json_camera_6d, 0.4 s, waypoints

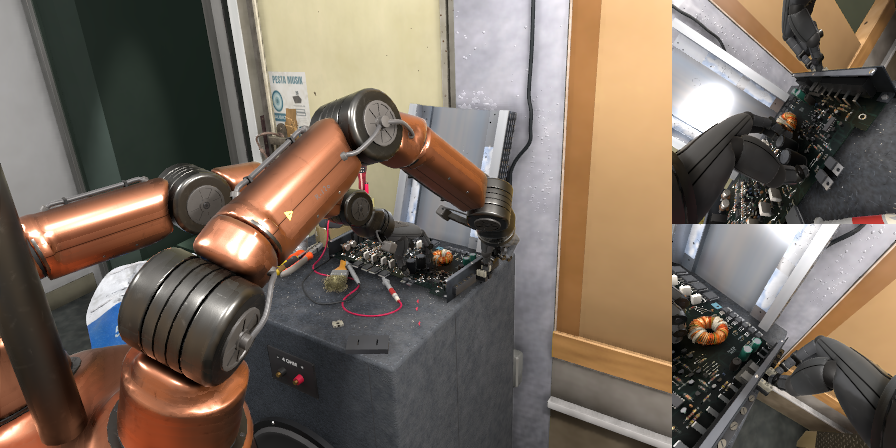R 293 80 1130, -10 82 57, 69 -35 63, 0, tips 14 34 105, 14 46 105, 6 38 53, -8 36 47. L 161 80 1186, 26 84 48, -79 47 -40, 40, tips 13 -12 104, 21 -64 105, 5 -66 105, -8 -36 47. Camera 579, -10 -92 -39
{"right": {"position": [0.293, 0.080, 1.130], "rotation": [-0.712, -0.461, 0.529, 0.694, -0.350, 0.629], "gripper": 0.000, "thumb": [0.014, 0.034, 0.105], "index": [0.014, 0.046, 0.105], "middle": [0.006, 0.038, 0.053], "ring": [-0.008, 0.036, 0.047]}, "left": {"position": [0.161, 0.080, 1.186], "rotation": [0.559, 0.271, -0.784, -0.787, 0.471, -0.398], "gripper": 0.040, "thumb": [0.013, -0.012, 0.104], "index": [0.021, -0.064, 0.105], "middle": [0.005, -0.066, 0.105], "ring": [-0.008, -0.036, 0.047]}}

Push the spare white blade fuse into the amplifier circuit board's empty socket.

{"right": {"position": [0.293, 0.085, 1.132], "rotation": [-0.711, -0.461, 0.530, 0.695, -0.348, 0.630], "gripper": 0.000, "thumb": [0.015, 0.041, 0.102], "index": [0.014, 0.038, 0.103], "middle": [0.006, 0.038, 0.053], "ring": [-0.008, 0.035, 0.048]}, "left": {"position": [0.161, 0.087, 1.188], "rotation": [0.562, 0.268, -0.782, -0.785, 0.470, -0.403], "gripper": 0.025, "thumb": [0.018, -0.038, 0.099], "index": [0.019, -0.050, 0.102], "middle": [0.005, -0.052, 0.101], "ring": [-0.008, -0.037, 0.047]}}
